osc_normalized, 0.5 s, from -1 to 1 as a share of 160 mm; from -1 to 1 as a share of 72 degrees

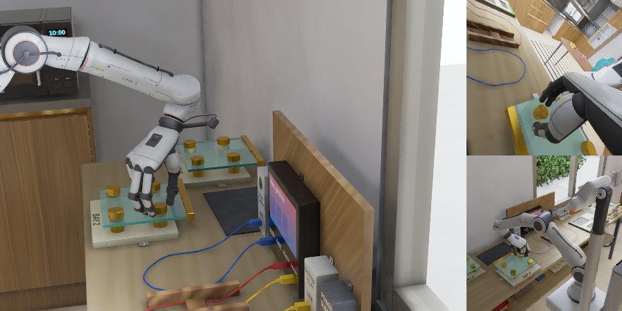R 631 20 77, 0 0 -100, -75 -66 0, 54, tips 21 27 176, 33 103 178, 9 103 178, -14 59 85, -31 58 77. Base. Camera 553 -1736 829, 14 93 -34, 99 -16 -3

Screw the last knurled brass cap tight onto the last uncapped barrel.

[0.002, -0.004, 0.001, 0.002, 0.001, 0.470, 0.24, 0.001, 0.011, 0.003, 0.000, 0.000, 0.000, 0.000, 0.000, 0.000, 0.001, 0.002, 0.008, -0.004, 0.003, 0.006, 0.000, 0.000, 0.000]
